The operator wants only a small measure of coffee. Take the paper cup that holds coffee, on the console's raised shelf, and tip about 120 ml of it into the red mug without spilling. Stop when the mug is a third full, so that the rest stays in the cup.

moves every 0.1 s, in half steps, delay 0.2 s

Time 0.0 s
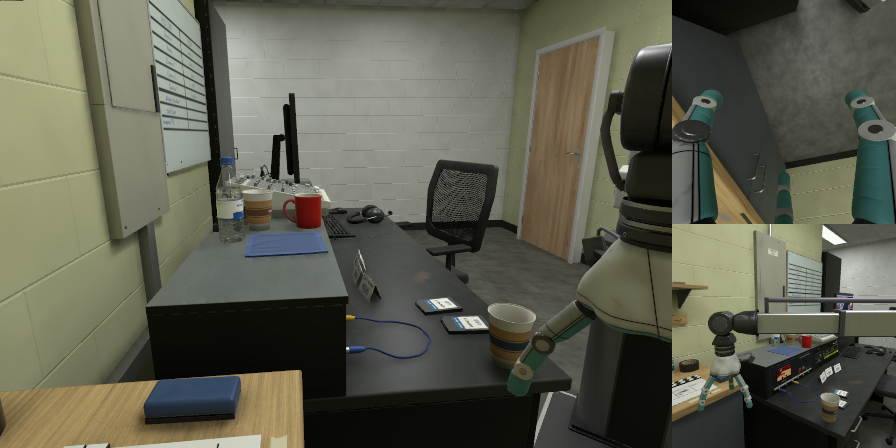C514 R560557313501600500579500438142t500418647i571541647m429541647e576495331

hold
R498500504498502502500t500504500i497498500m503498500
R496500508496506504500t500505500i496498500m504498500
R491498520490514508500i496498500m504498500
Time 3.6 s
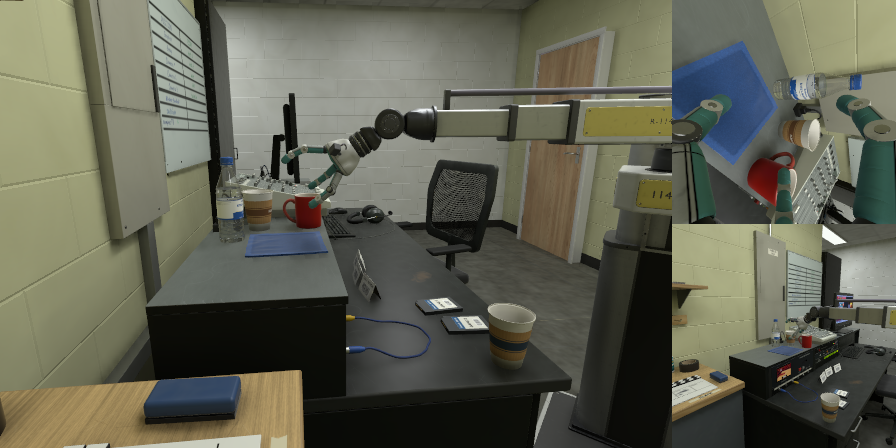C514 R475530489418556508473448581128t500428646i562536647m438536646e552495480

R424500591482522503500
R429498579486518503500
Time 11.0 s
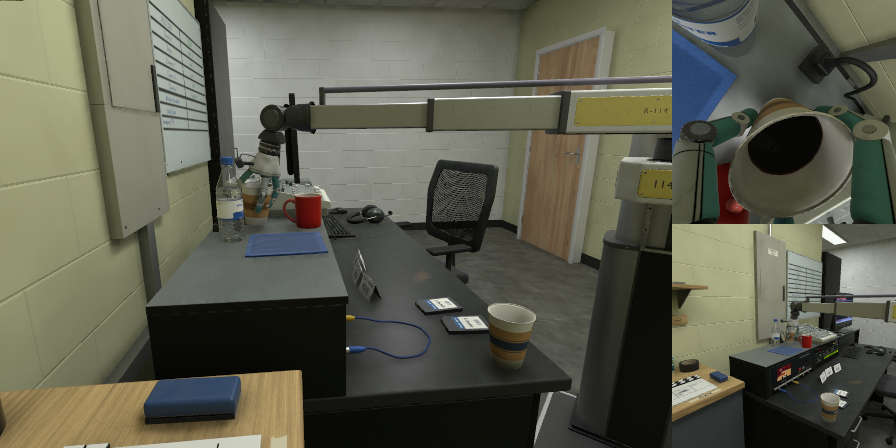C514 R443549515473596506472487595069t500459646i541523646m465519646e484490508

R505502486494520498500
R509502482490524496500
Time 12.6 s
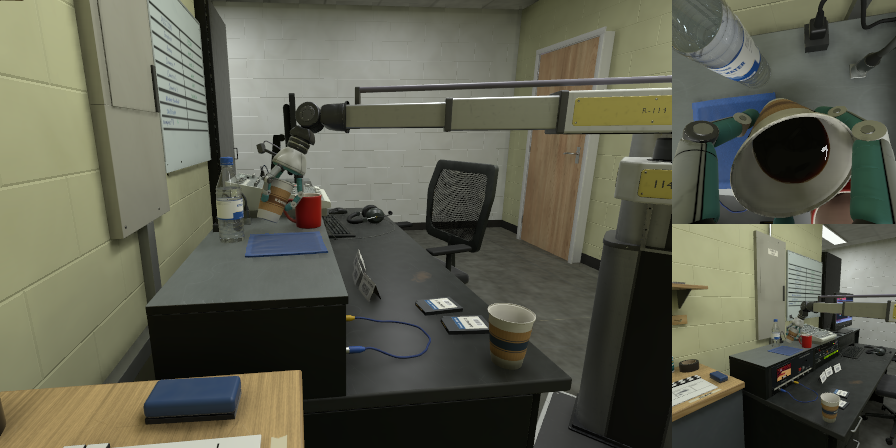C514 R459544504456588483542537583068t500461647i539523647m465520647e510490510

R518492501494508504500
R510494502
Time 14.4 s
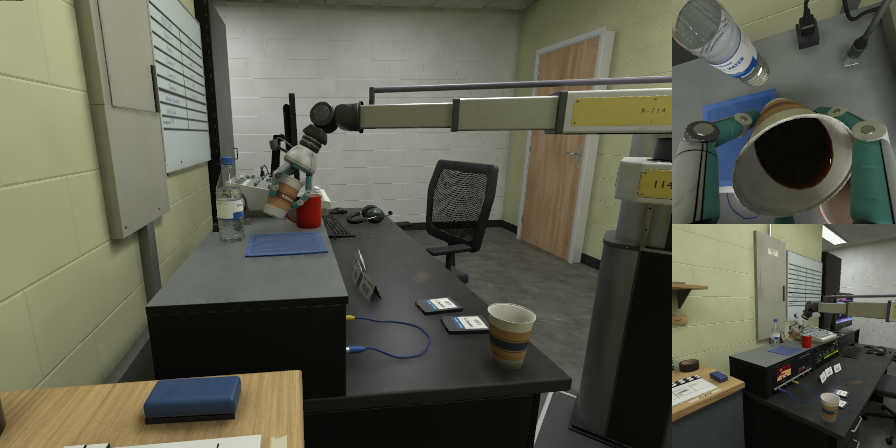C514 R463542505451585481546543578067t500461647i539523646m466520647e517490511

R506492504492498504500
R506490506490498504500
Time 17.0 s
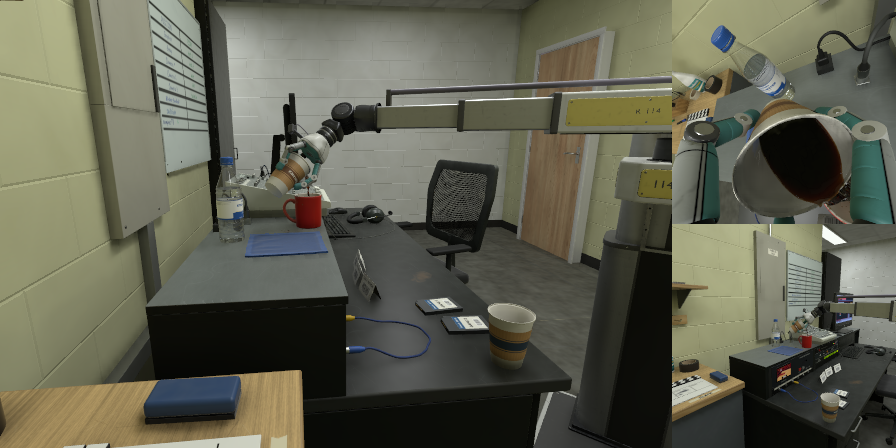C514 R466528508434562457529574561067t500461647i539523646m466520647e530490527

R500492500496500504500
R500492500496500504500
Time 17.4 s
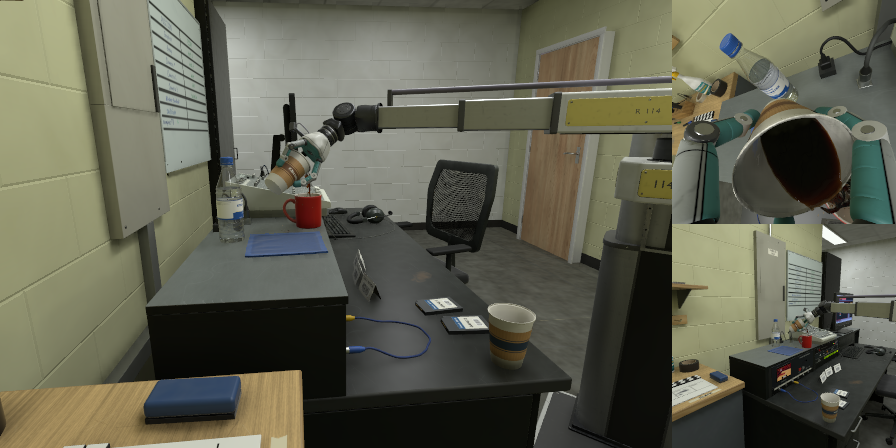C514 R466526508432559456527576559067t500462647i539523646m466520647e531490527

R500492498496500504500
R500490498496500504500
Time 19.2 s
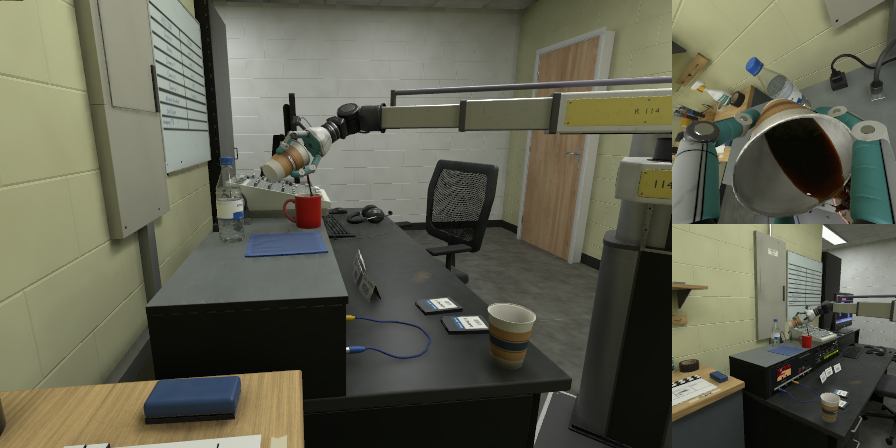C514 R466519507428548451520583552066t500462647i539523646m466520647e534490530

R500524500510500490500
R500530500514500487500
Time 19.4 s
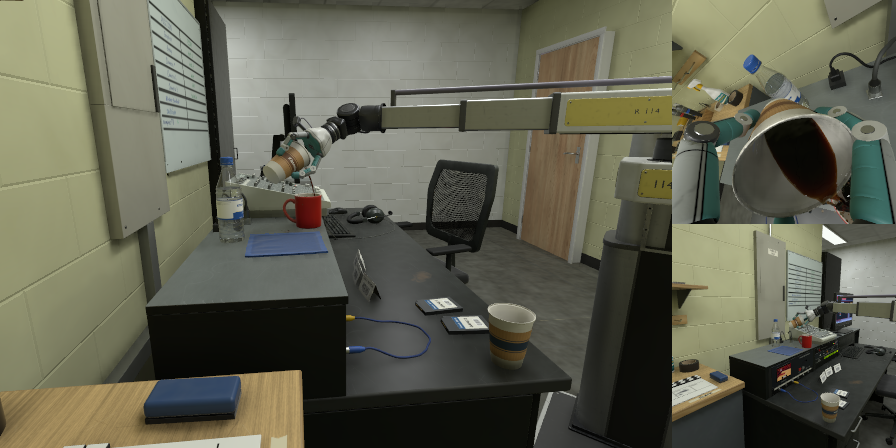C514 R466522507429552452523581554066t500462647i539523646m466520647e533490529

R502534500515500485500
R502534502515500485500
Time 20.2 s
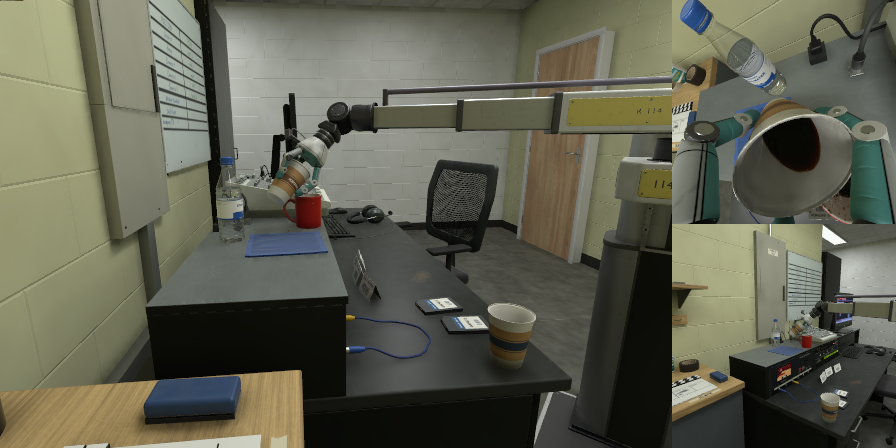C514 R466535507442574466537561570066t500462647i539523646m466520647e526490522

R492524490514500487500
R487522486514500487500
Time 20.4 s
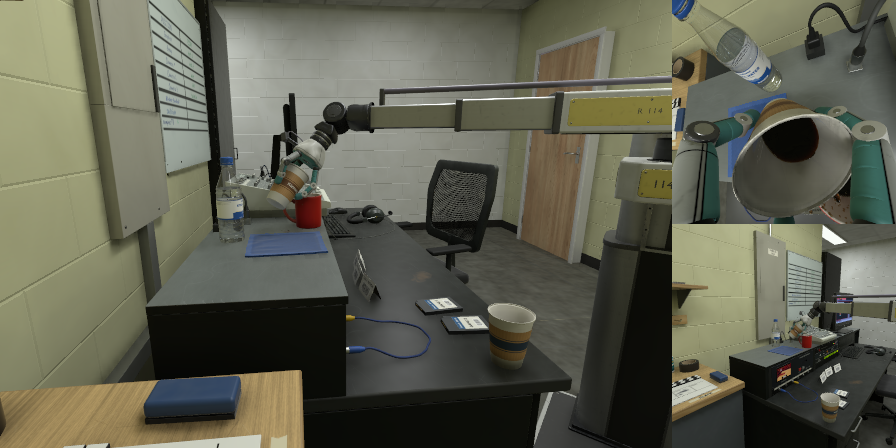C514 R466537507445577469539557572066t500462647i539523646m466520647e523490520

R487520486514500487500
R490514488512500490500
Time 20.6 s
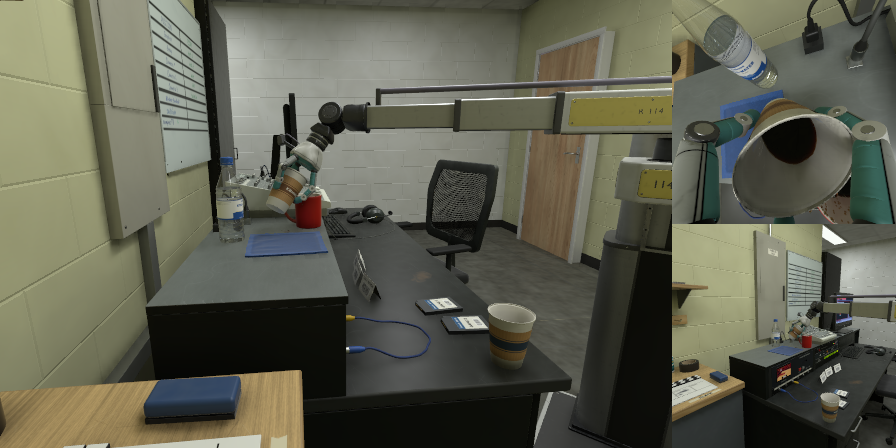C514 R464540506449581473542551575066t500462647i539523646m466520647e520490517

R492510490508500492500
R496504494
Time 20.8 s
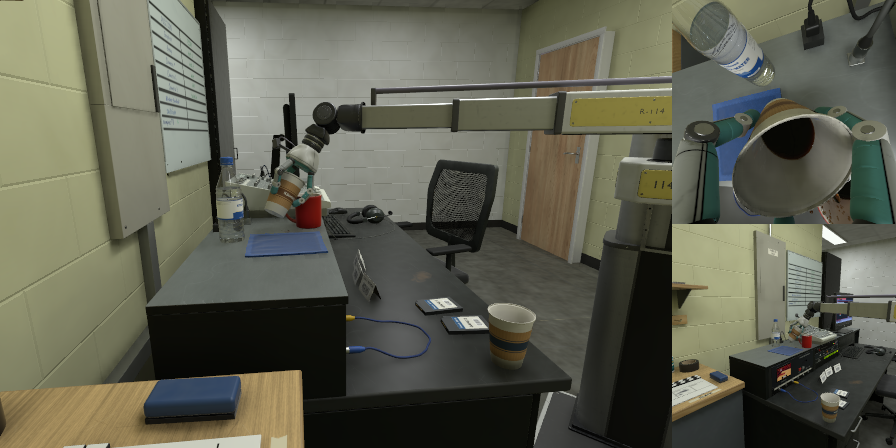C514 R463542504452585477544546577066t500462647i539523646m466520647e517490513

R498502498
hold
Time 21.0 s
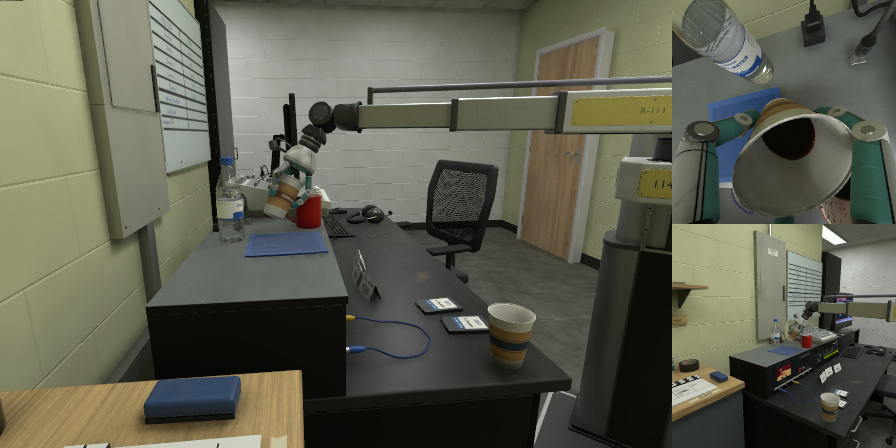C514 R463543504454586478545544578066t500462647i539523646m466520647e515490512

hold
R496502500502498500500
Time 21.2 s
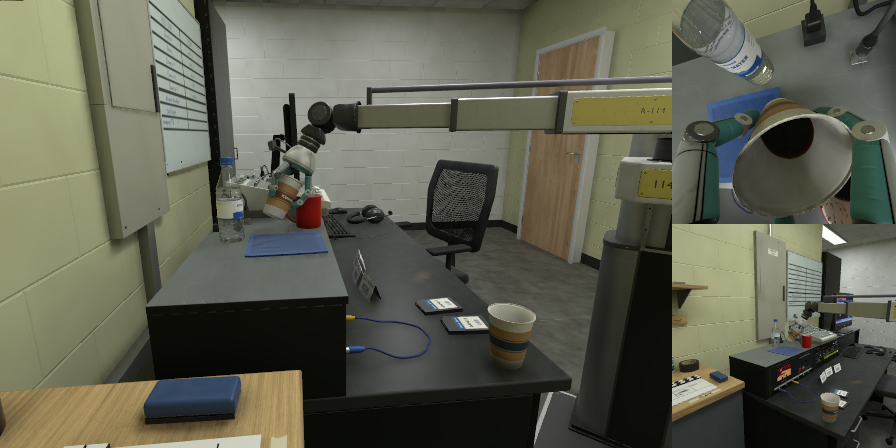C514 R463542504454586478545544578066t500462647i539523646m466520647e515490512

R492504498504496498500
R482508497506492496500
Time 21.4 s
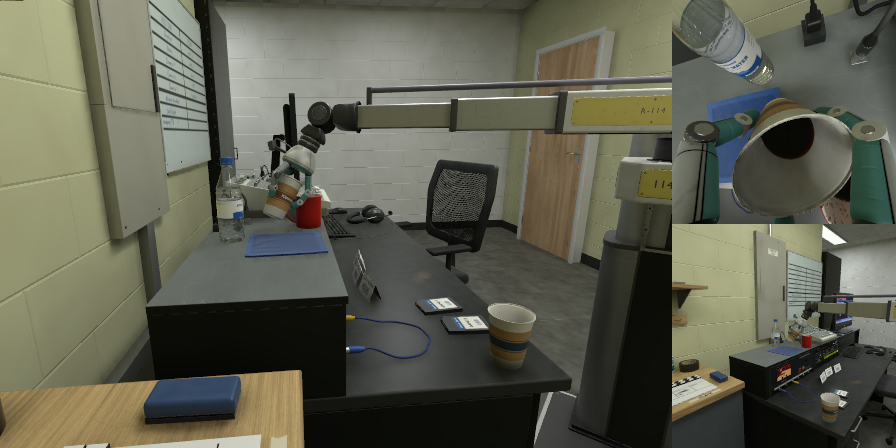C514 R462543504454586478545543578066t500462647i539523646m466520647e515490512

R474510495510486494500
R466512497514480489500
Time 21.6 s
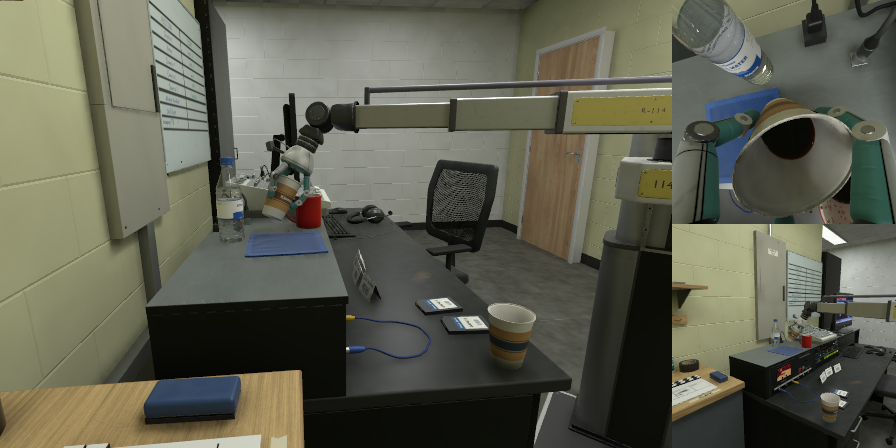C514 R460544503457588479542540581066t500462647i539523646m466520647e512490512

R462514497518478487500
R460516502524474489500
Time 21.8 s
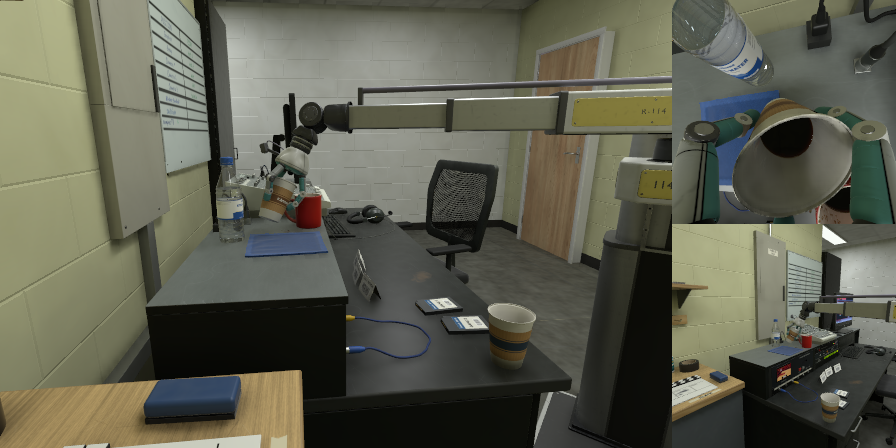C514 R457545503461590480538536585066t500462647i539523646m466520647e506490511

R460516506526470489500
R464512509526468489500
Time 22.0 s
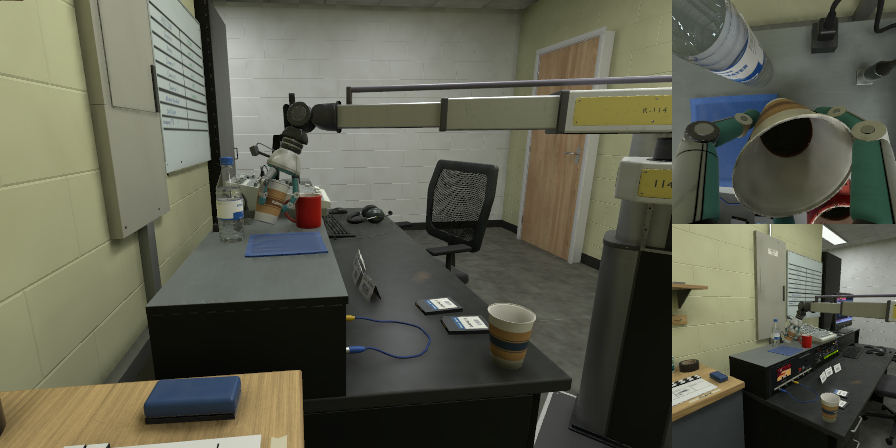C514 R452547504468594486529524593066t500461647i539523646m466520647e498490509

R470510511528468491500
R479506515526468493500
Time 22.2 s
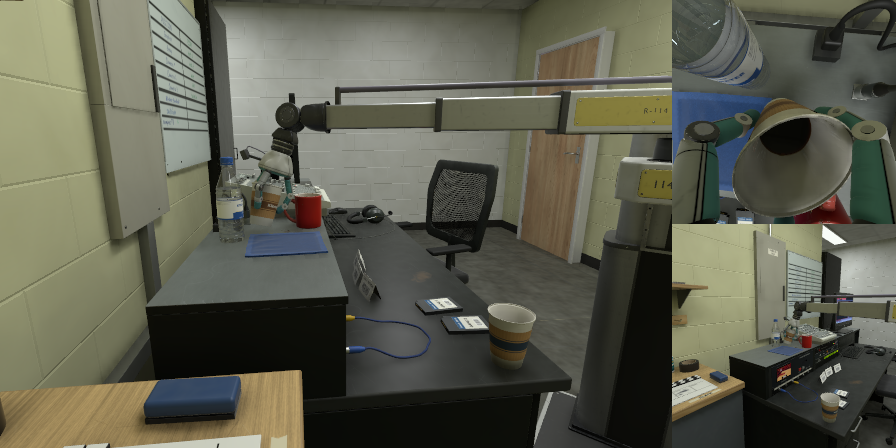C514 R449548504472595490521516596066t500461647i539523646m466520647e491490507

R485504519524466493500
R489502524522466495500
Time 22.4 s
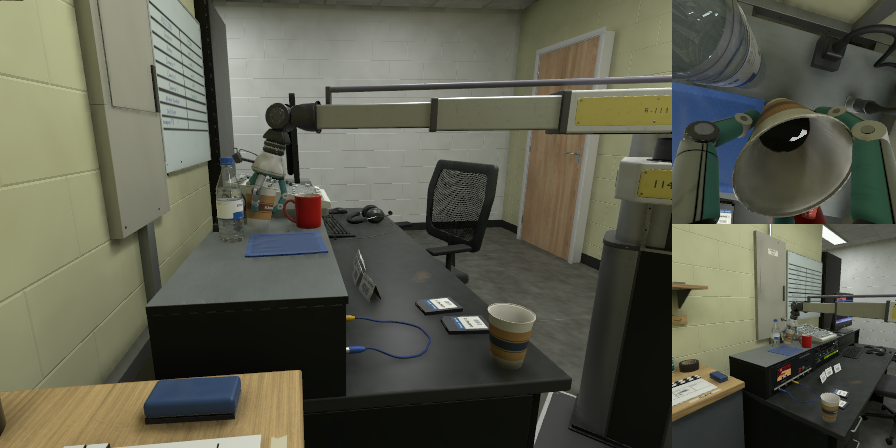C514 R447549506475597496509506599066t500461647i539523646m466520647e486490505

R493500522520466497500
R499498520514470499500
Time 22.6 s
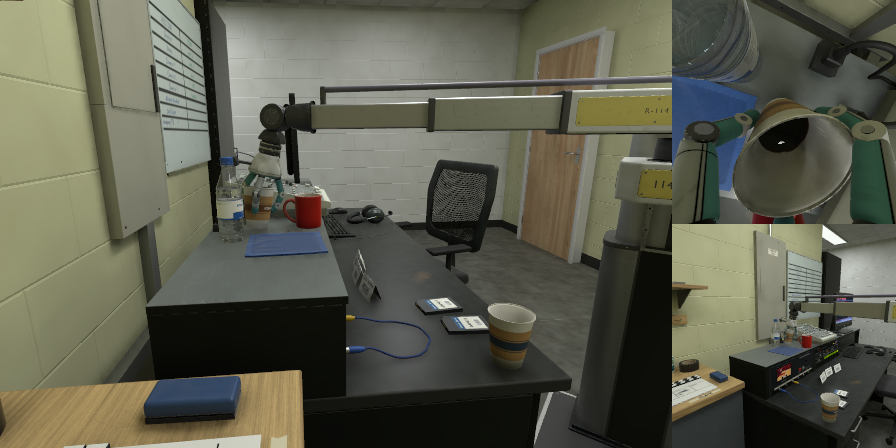C514 R445550510477597502493496600066t500461647i539523646m466520647e484490505

R503498518510474500500
R507498516506478500500
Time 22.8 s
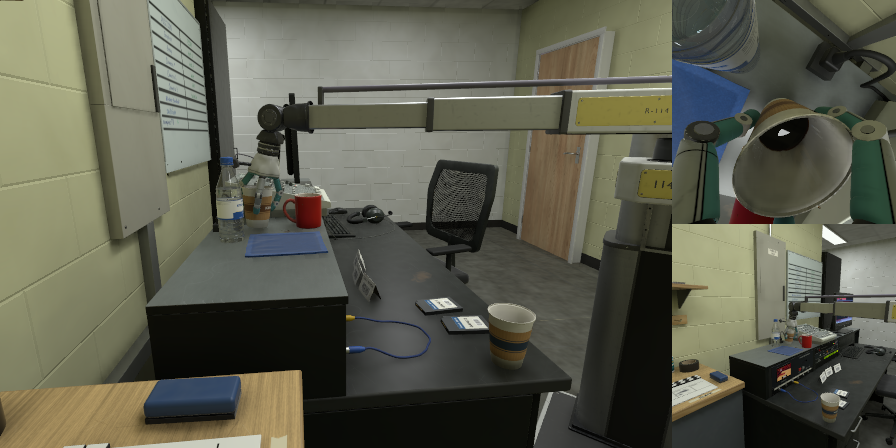C514 R445550512477597504482492598066t500461647i539523646m466520647e483490505

R506498512502482500500
R504498508500488500500
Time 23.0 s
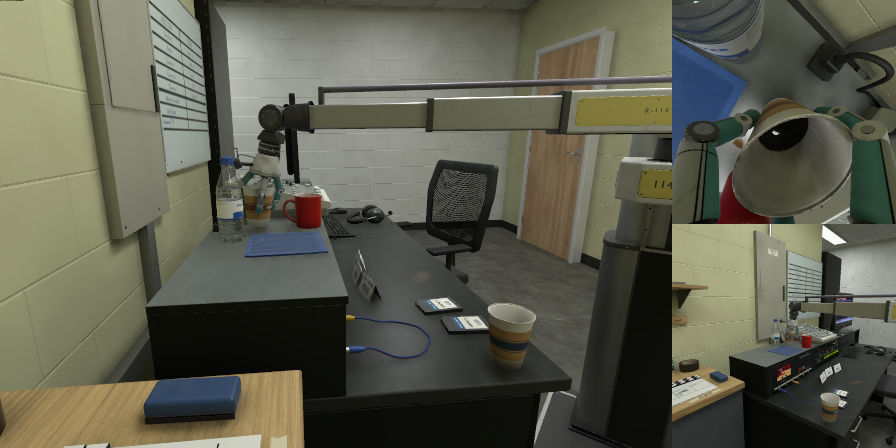C514 R445550513477597504476490596066t500461647i539523646m466520647e484490507

R502500504500492500500
hold
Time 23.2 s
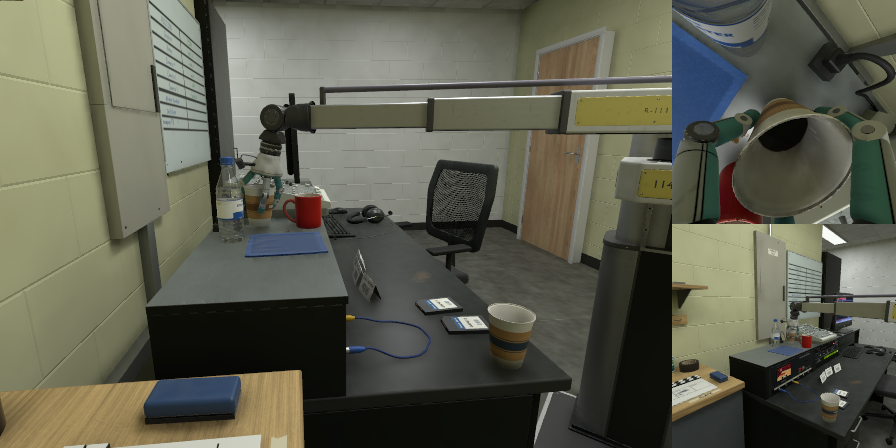C514 R446549514477597503470490595066t500461647i539523646m466520647e484490508

hold
hold
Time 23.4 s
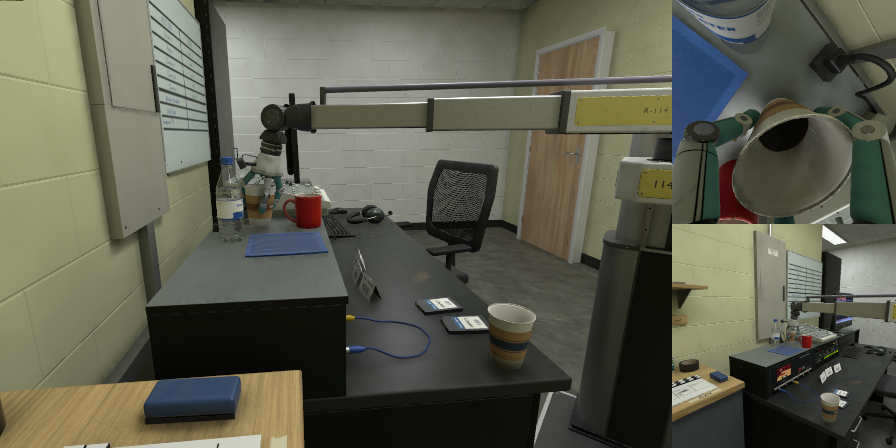C514 R446549514477597503469490595066t500461647i539523646m466520647e485490508

R500508500e500510500
R500520500e500522500
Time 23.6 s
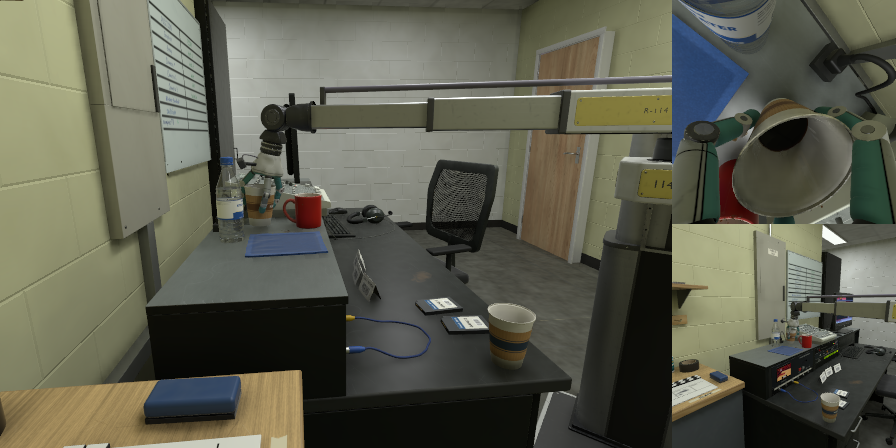C514 R446550514477597503469490595066t500461647i539523646m466520647e485490508

R500526500e500528500
R500520500e500520500
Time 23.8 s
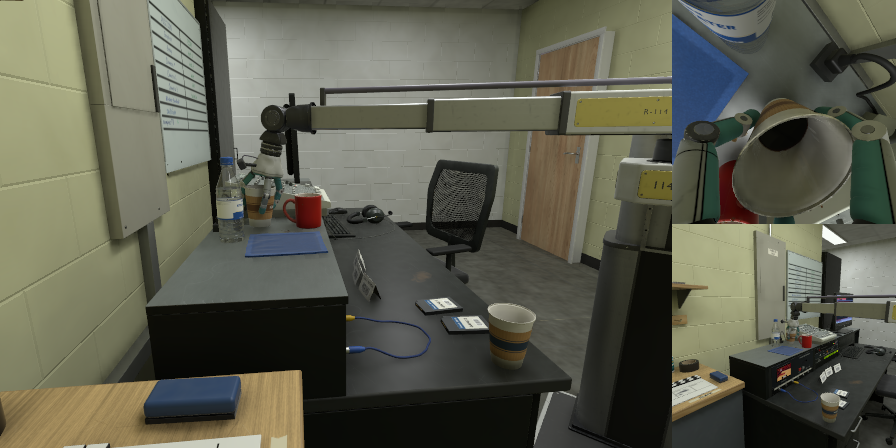C514 R446552514477597503469490595066t500461647i539523646m466520647e485492508

hold
hold
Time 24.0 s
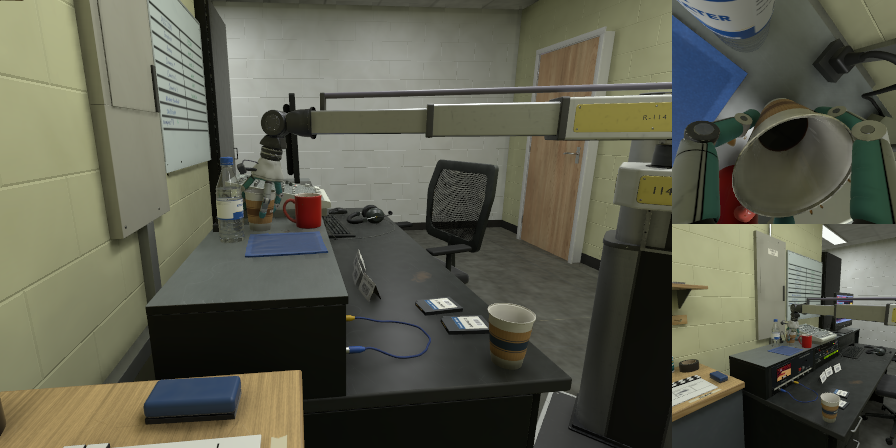C514 R446554514477597503469490595066t500462647i539523646m466520647e484494508

R500500500
hold
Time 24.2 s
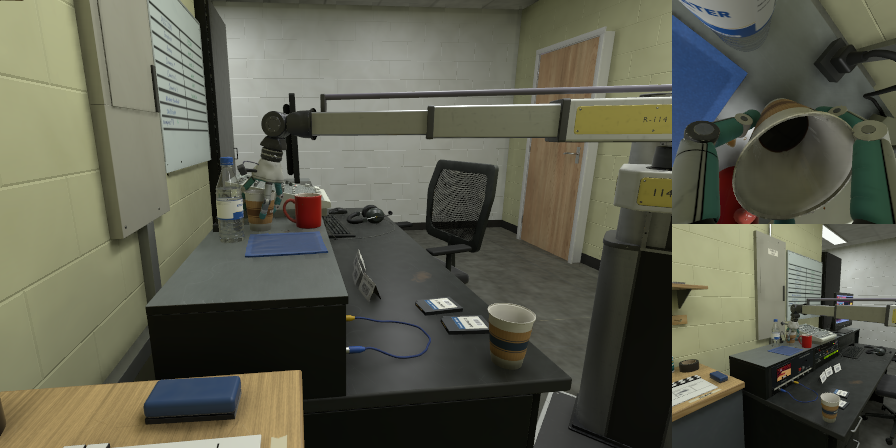C514 R446554514477597503469490595066t500462647i540523646m466520647e484494508

hold
hold
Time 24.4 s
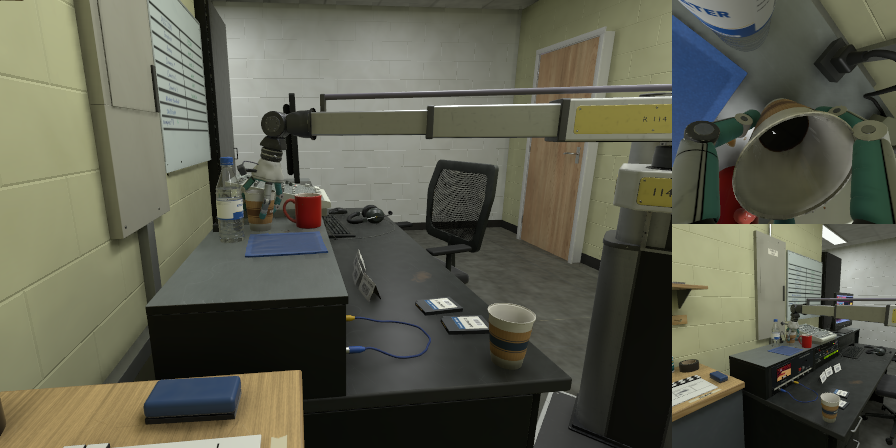C514 R446554514477597503469490595066t500462647i540523646m467520647e484494508

hold
hold
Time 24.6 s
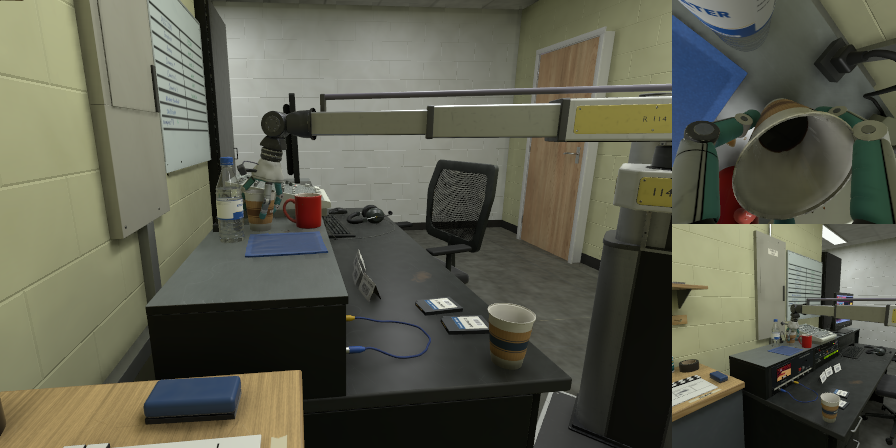C514 R446554514477597503469490595066t500462647i540523646m467520647e484494508

hold
Rt500505499i495498500m506495499
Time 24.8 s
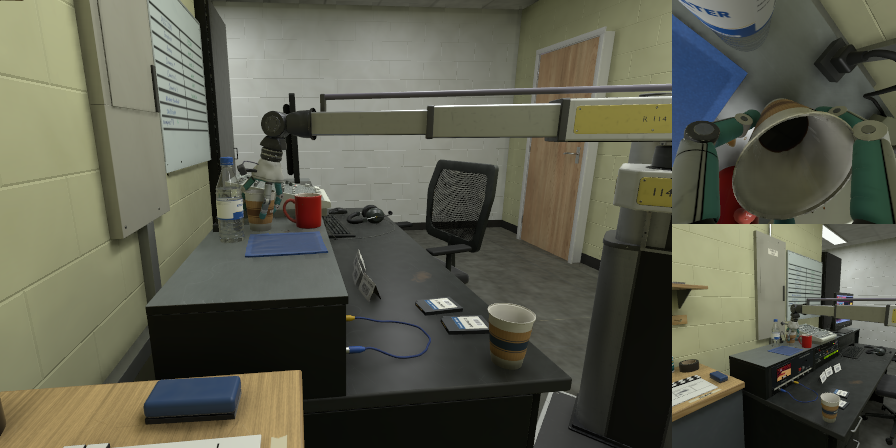C514 R446554514477597503469490595066t500462647i540523646m467520647e484494508

Rt500501500i499500500m501499500
Rt500499500i501500500m499500500
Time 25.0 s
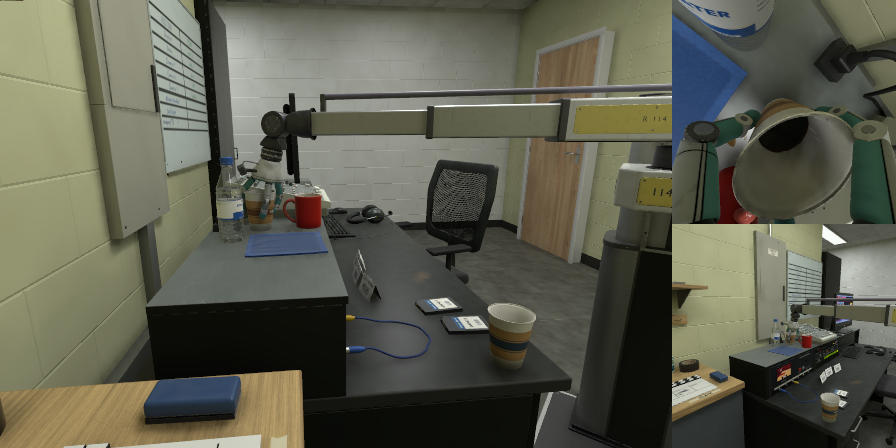C514 R446554514477597503469490595066t500462647i540523646m466521647e484494508

Ri501500500
Rt500499500i501500500m499500500
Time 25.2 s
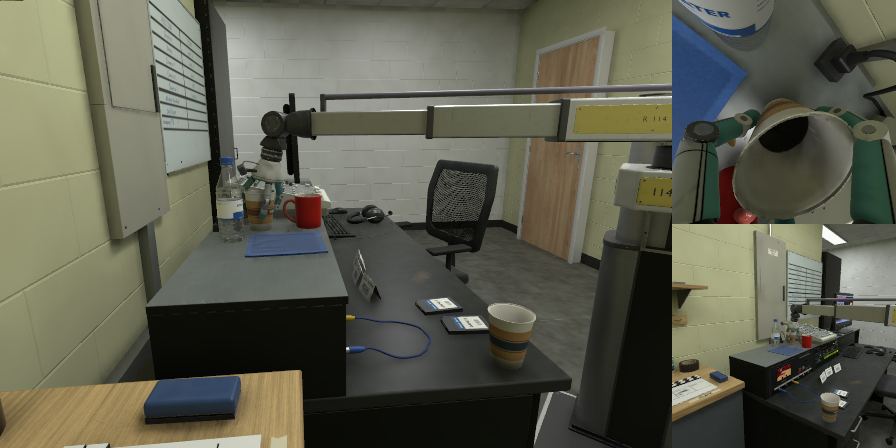C514 R446554514477597503469490595068t500461647i540524646m465521647e484494508

R500500500t500499500i501501500
Rt500496500i503502500m497502500
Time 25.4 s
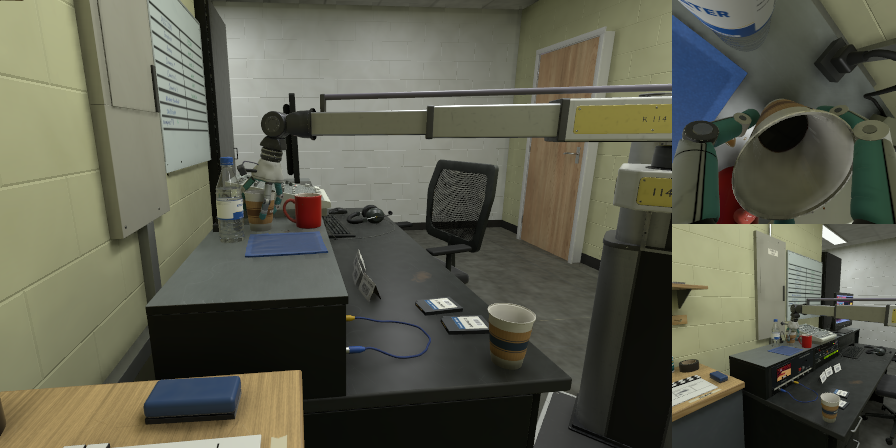C514 R446554514477597503469490595070t500460647i541523646m464521647e485494508

Rt500490499i507505500m492505499
Rt500488500i511507500m490505500
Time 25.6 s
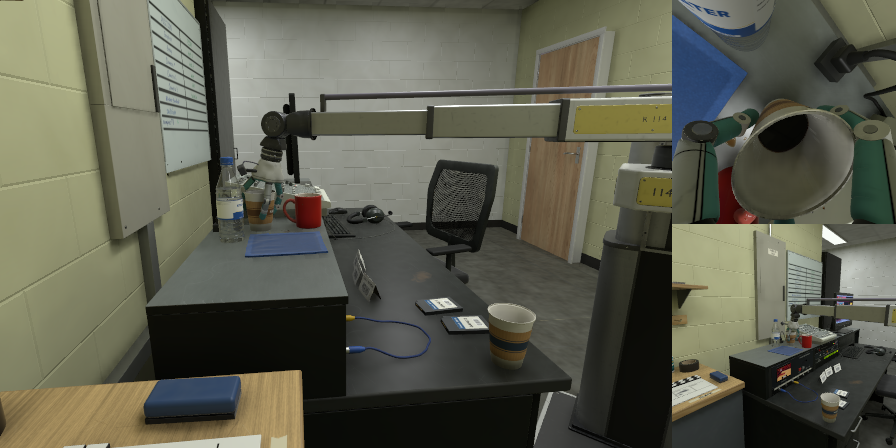C514 R446554514477597503469490595072t500459647i542524646m464522647e485494508

Rt500488500i514508500m489505500
Rt500489500m490505500
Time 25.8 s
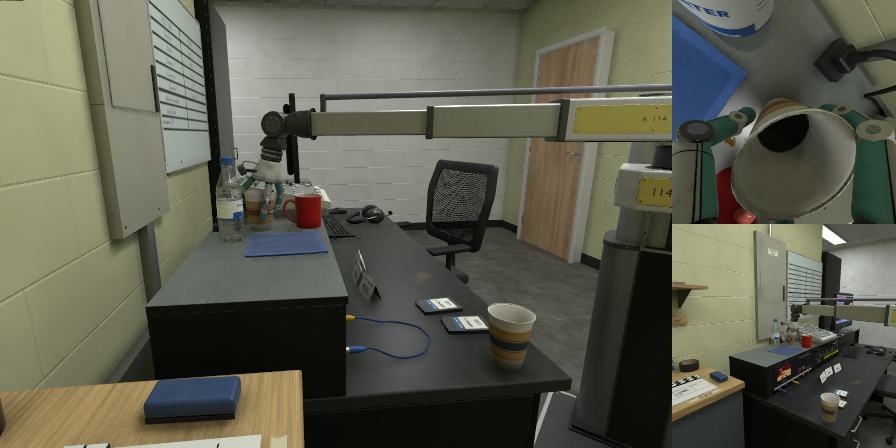C514 R446554514477597503469490595086t500451646i548528646m458525647e485494508

hold
hold
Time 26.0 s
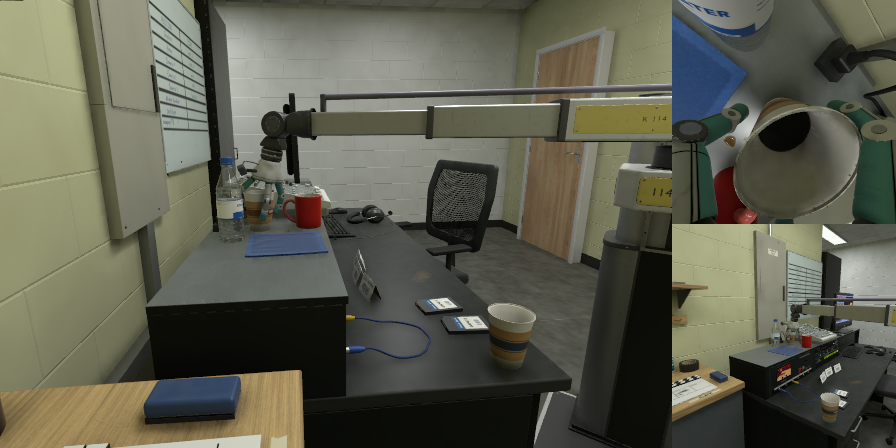C514 R446554514477597503469490595102t500444647i556533646m452528647e485494508

hold
Rt500497500i502501500m497501500
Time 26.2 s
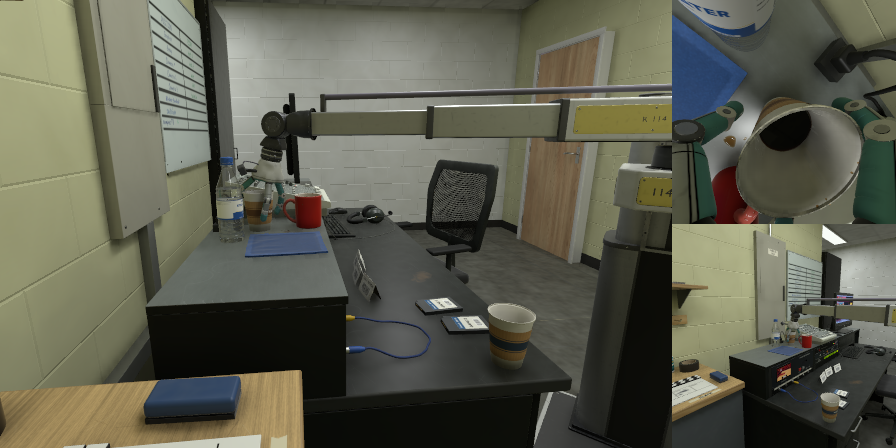C514 R446554514477597503469490595108t500440646i558534646m449530647e485494508

R500498500500500502500t500494500i506503500m495503500
R500496500500500508500t500491500i509505500m492505500
